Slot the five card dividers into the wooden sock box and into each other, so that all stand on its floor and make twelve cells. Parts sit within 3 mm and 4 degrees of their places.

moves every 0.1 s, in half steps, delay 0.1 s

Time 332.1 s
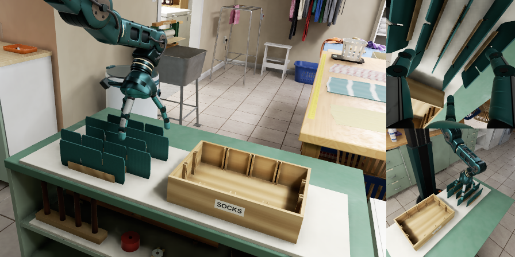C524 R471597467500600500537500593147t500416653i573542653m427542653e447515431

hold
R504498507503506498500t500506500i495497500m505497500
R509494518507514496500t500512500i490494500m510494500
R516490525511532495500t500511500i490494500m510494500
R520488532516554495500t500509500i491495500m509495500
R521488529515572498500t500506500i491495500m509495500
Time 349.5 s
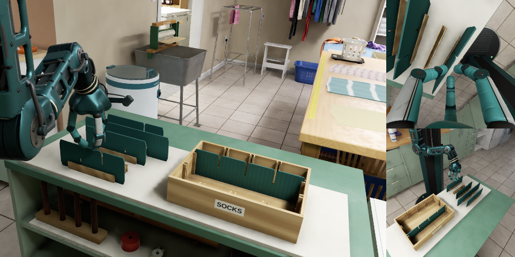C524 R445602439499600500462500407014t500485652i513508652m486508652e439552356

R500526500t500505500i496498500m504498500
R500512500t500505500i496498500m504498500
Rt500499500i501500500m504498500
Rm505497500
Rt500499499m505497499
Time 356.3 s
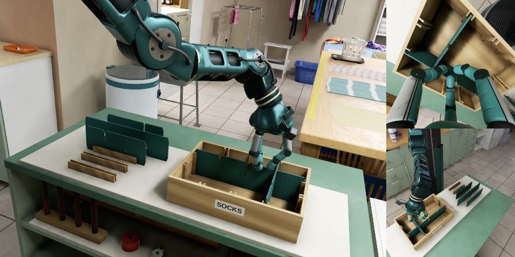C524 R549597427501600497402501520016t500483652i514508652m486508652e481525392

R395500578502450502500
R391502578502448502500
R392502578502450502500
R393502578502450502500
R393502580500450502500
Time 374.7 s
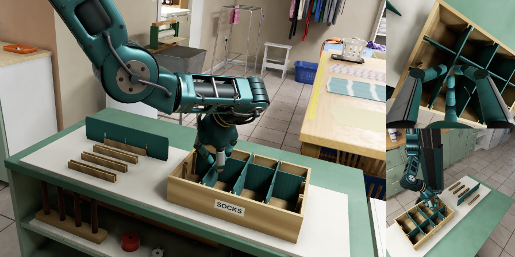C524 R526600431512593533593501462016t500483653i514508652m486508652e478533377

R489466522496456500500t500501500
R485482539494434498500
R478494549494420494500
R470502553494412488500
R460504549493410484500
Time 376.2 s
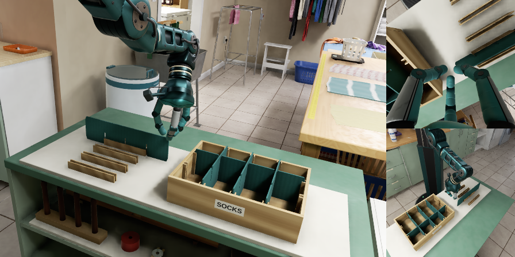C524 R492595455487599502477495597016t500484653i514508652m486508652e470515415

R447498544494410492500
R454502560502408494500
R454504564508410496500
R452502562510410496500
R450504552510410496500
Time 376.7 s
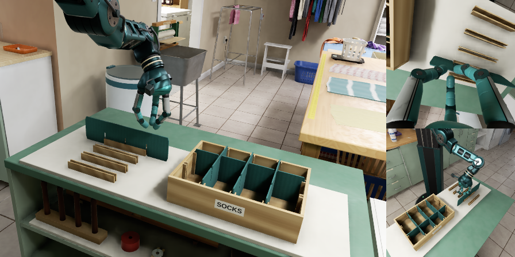C524 R478595470497600494409500541016t500484653i514508652m486508652e451518419

R447506540510412498500
R447506528510414500500
R449506520508414502500
R450508516504414502500
R450508512502414502500
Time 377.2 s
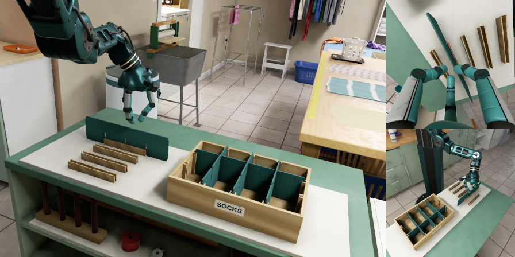C524 R464597478500600499407500463016t500484653i514508652m486508652e443529407

R452508510502416502500
R454508510502420500500
R458508507502426500500
R464508505500438500500
R476506503500458502500
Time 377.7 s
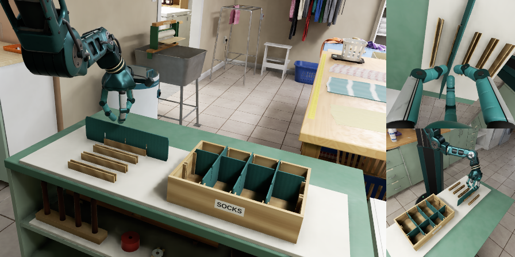C524 R453599480501600500452500413016t500484653i514508652m486508652e441534400

R486504502500476502500
R496502502500488502500
hold
hold
hold
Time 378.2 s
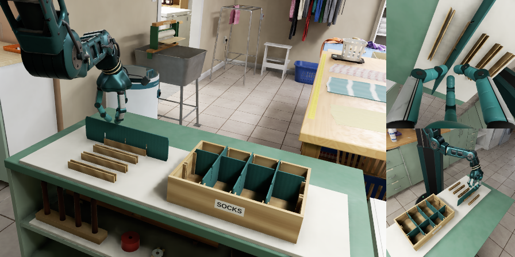C524 R451599481500600500462500407016t500484653i514508652m486508652e441534399

R502520498502502500500t500505500i497498500m503498500
R502540498i496498500
R500540496t500505500i496498500m504498500
R500524500t500505500i496498500m504498500
R500512500t500501500i496498500m504498500
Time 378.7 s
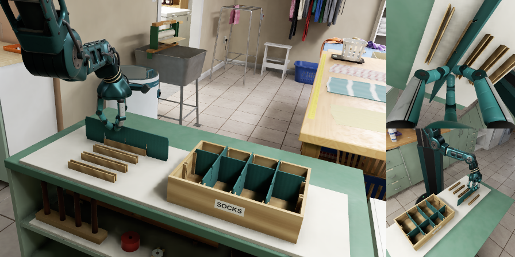C524 R451606481500600500462500408007t500489653i510506653m490506652e441533400

Ri501500500m504498500
Rt500500499m505497500
Rm505497500
Rt500508496i491495496m508495495
Rt500520489i477487485m521488483
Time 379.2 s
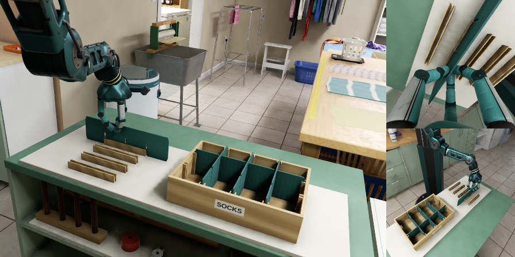C524 R451606481500600501462501408005t500487653i511506652m493504654e441533400

R500496500t500529481i468481472m531482470
R500476500t500530479i469482471m533481467
R500450500500502500500i469482471m532482469
R504416500500506500500
R508394502500516500500
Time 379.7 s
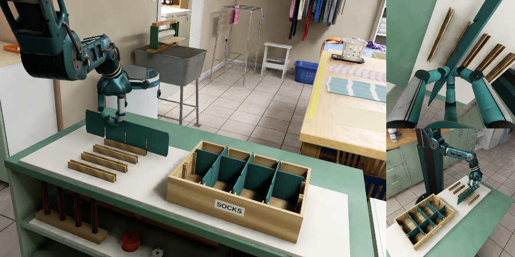C524 R452597481500600501460501408000t500490652i505503650m495503651e441534398

R516400501498536500500
R526420503498558500500m532482469
R534454507498576500500
R540482507498586500500
R544494505498592500500
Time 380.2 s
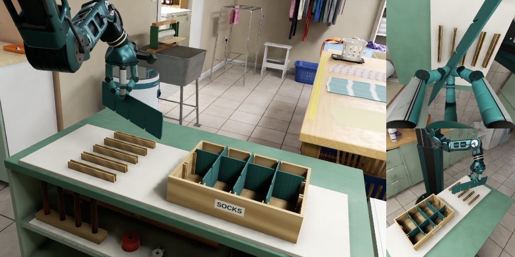C524 R459580481500600500419500442000t500490652i505503650m495503651e442530405

R546496502500592498500
R546496500500592498500
R548498498498592498500
R550496494498592500500
R550498488500592500500
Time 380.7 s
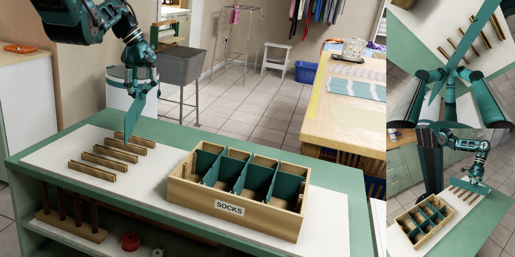C524 R471579481500600500402500522000t500490652i505503650m495503651e446518420

R549498478500594500500
R551498470500592500500
R557500474508592500500
R564504484516590499500
R568506492522588499500
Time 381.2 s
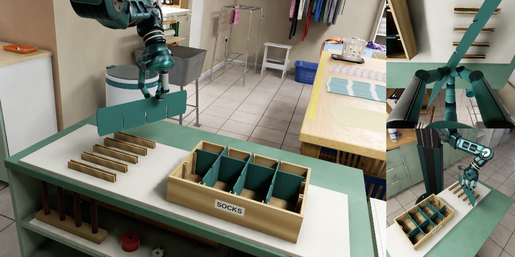C524 R484580476501600504444497583000t500490652i505503650m495503651e455509426

R570508498526586501500
R568508494524586503500
R566504490520588505500
R562502484516590507500
R557500478514590510500
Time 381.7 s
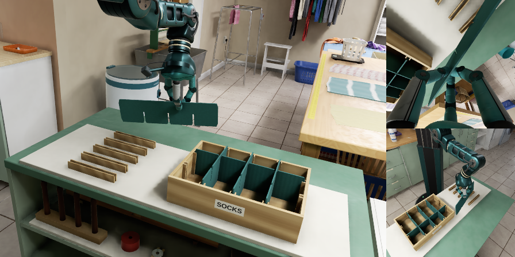C524 R503581474510597521528477593000t500490652i505503650m495503651e472506421

R555500468510590512500
R551498462504592514500
R549496456501590516500
R544494453499588518500
R540494447495586520500
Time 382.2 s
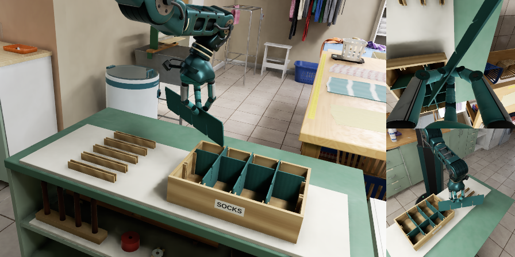C524 R516581464513598514589482541000t500490652i505503650m495503651e483508413

R536494443493584522500
R532494439493582520500
R528494437493580518500
R526496435492582514500
R524498437494584510500
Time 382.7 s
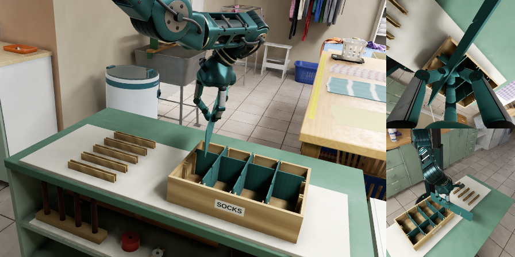C524 R523579450502600503597498476000t500490652i505503650m495503651e489513403

R522500439498588504500
R520500443500590502500
R516502445500592500500
R516502447500592500500
R514502449500592500500
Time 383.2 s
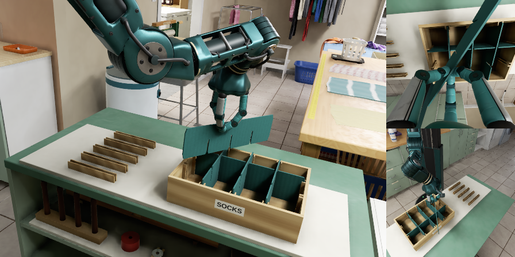C524 R529579433500600501541501409000t500490652i505503650m495503651e480530383

R512502452500592500500
R510504454498590500500
R509504458498582500500
R505502470500560498500
R503502482500538498500
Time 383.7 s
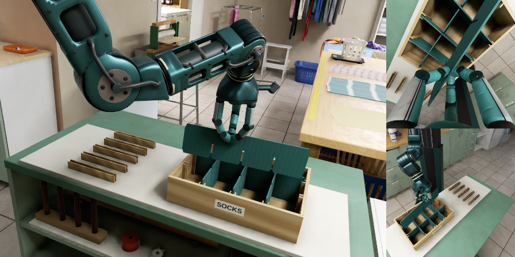C524 R532580422500600501469501405000t500490652i505503650m495503651e470537374

R502502492500518500500
hold
hold
hold
R498522498496498494500
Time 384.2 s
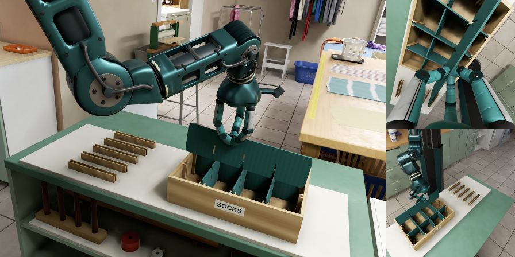C524 R532580421500600501461501408000t500490652i505503650m495503651e469538374

R496544498494498490500
R494548500
R498536502
R500538500
R500546498
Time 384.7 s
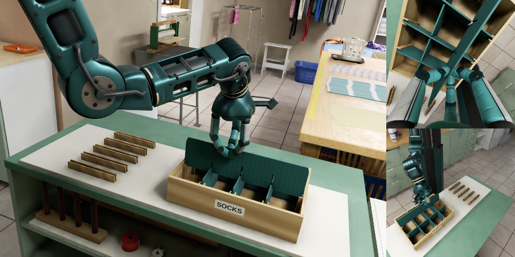C524 R532591421504600498462500407000t500490652i505503650m495503651e466539373

R500552498
R500552500
R500546500
R500536500
R500524500
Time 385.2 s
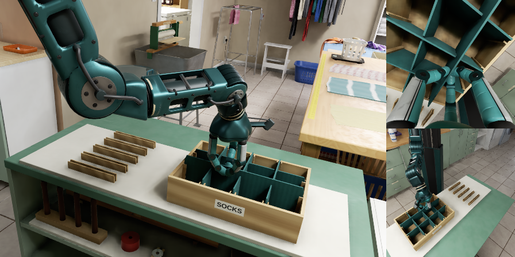C524 R532603421504600498462500407000t500490652i505503650m495503651e466539373

R500514500
R500506500
hold
hold
R500500500t500516492i483490488m518490487
Rt500499500i499500500m501500500
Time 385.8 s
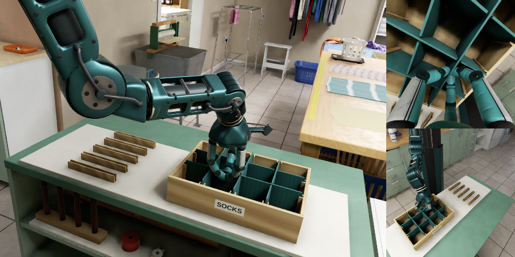C524 R532605421504600498462500407000t500490652i505503650m495503651e466539373

Ri501500500m499500500
Rt500499500i501501500m499501500
R500500500t500499499i501501499m499501499
Rt500498499i502501499m499501499
Rt500496499i504503500m494503499
